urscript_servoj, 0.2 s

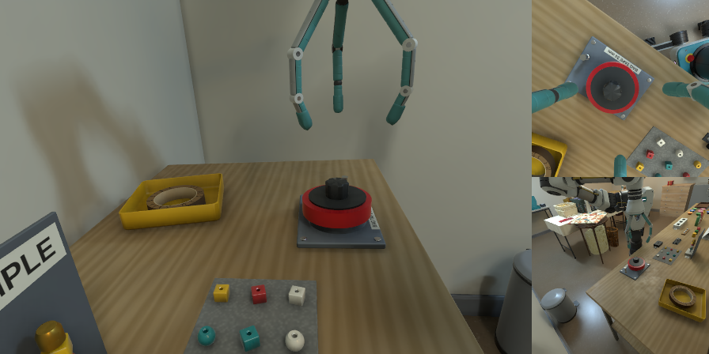R joints 134 44 -110 113 -65 86 111, 432 -115 182, 0 0 -100, -68 73 0, 109, tips 0 -61 200, 53 30 199, -53 30 199. Torso joints 251. Base. Camera 184 258 270, 70 -62 -37, -68 -73 -8
servoj([2.3312, 0.7639, -1.9162, 1.9801, -1.1275, 1.5075, 1.9398])
rq_move(95)
set_thumb([0.000, -0.061, 0.200])
set_index([0.053, 0.030, 0.199])
set_middle([-0.053, 0.030, 0.199])
set_torso([0.251])
set_base([0.000, 0.000, 0.0000])

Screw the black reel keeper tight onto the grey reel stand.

halt
